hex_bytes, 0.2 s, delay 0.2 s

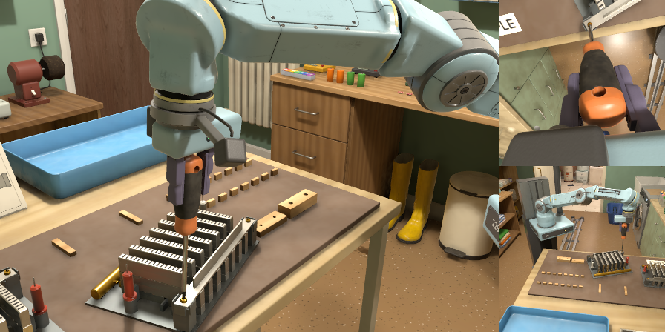R -79 253 511, -9 100 1, 65 5 76, 31. Base. Camera 476, 0 40 92, 100 -1 0

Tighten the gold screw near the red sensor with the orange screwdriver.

8028047EB80E7FC7E5B02800800800
